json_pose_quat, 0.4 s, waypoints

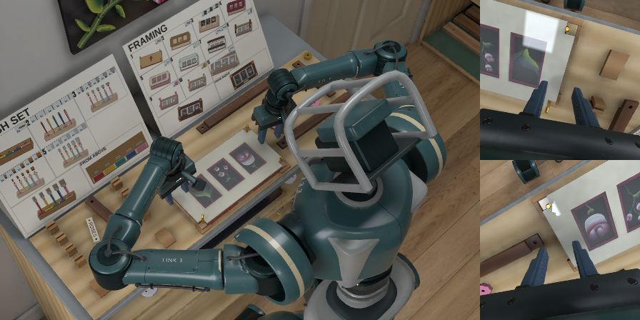R 394 -132 69, 2 9 -100, 25 96 9, 40. L 415 173 72, 0 -9 -100, -2 100 -9, 40. Base. Camera -326 693 1588, 39 -39 -83, -67 -74 3
{"right": {"position": [0.394, -0.132, 0.069], "rotation": [0.007, 0.125, 0.991, 0.046], "gripper": 0.040}, "left": {"position": [0.415, 0.173, 0.072], "rotation": [0.001, 0.009, -0.999, 0.044], "gripper": 0.040}, "base": [0.000, 0.000, 0.000]}

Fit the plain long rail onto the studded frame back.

{"right": {"position": [0.385, -0.226, 0.069], "rotation": [0.010, 0.461, 0.887, 0.020]}, "left": {"position": [0.460, 0.256, 0.073], "rotation": [0.001, 0.033, -0.999, 0.022]}}
